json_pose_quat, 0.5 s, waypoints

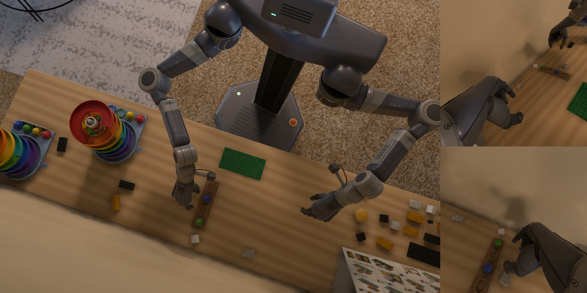R 611 -34 908, -4 26 -97, 99 10 -1, 29, tips 15 17 124, 15 77 126, 6 43 74, -10 40 66, -21 39 59. L 432 333 998, 2 -27 -96, -97 24 -8, 23, tips 15 -21 124, 15 -73 125, 6 -43 74, -10 -40 66, -22 -39 59. Base. Camera 642 98 2250, -19 -11 -98, -49 87 0
{"right": {"position": [0.611, -0.034, 0.908], "rotation": [0.101, -0.666, -0.735, -0.083], "gripper": 0.029, "thumb": [0.015, 0.017, 0.124], "index": [0.015, 0.077, 0.126], "middle": [0.006, 0.043, 0.074], "ring": [-0.010, 0.040, 0.066], "little": [-0.021, 0.039, 0.059]}, "left": {"position": [0.432, 0.333, 0.998], "rotation": [0.078, 0.608, -0.782, 0.113], "gripper": 0.023, "thumb": [0.015, -0.021, 0.124], "index": [0.015, -0.073, 0.125], "middle": [0.006, -0.043, 0.074], "ring": [-0.010, -0.040, 0.066], "little": [-0.022, -0.039, 0.059]}, "base": [0.000, 0.000, 0.000]}

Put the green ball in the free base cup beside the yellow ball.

{"right": {"position": [0.679, 0.009, 0.785], "rotation": [0.048, -0.705, -0.705, -0.051]}, "left": {"ring": [-0.010, -0.041, 0.066], "little": [-0.021, -0.039, 0.059]}}
